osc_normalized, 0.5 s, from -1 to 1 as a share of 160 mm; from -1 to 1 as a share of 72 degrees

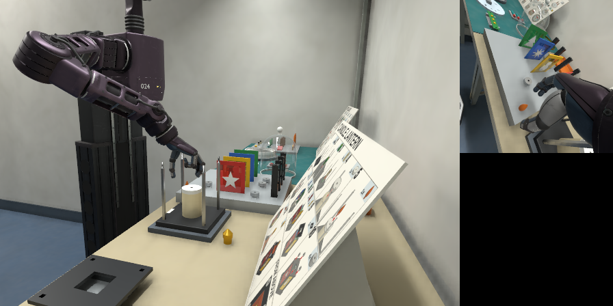R 377 -120 54, 0 0 -100, 64 77 0, 58, tips 13 4 104, 20 75 105, 5 75 105, -9 33 56, -18 33 50. Base. Camera 920 -757 287, -51 83 -20, 85 53 2

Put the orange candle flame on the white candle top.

[0.002, 0.021, -0.210, 0.000, 0.000, 0.000, 0.11, 0.002, 0.086, -0.002, 0.000, -0.076, 0.001, 0.000, -0.079, 0.001, 0.000, 0.000, 0.000, 0.000, 0.000, 0.000, 0.000, 0.000, 0.000]
